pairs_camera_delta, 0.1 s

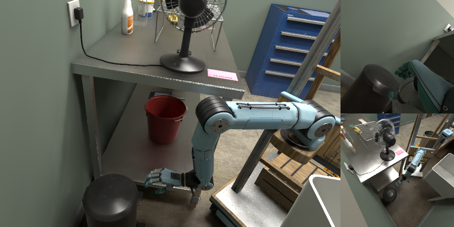R -80 334 991, -76 51 39, -65 -63 -43, 52, tips 15 14 124, 21 80 126, 4 80 125, -12 81 122, -28 83 109. Camera 1300, 12 -80 -59

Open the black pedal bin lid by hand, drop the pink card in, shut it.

position x=-4 y=+6 z=+3 rotation rx=-0.1 ry=-0.8 rz=+1.1 grip=+1 thumb thumb_x=+0 thumb_y=+0 thumb_z=+0 index index_x=+0 index_y=+0 index_z=+0 middle middle_x=+0 middle_y=+0 middle_z=+0 ring ring_x=+0 ring_y=+0 ring_z=+0 little little_x=+0 little_y=+1 little_z=+0
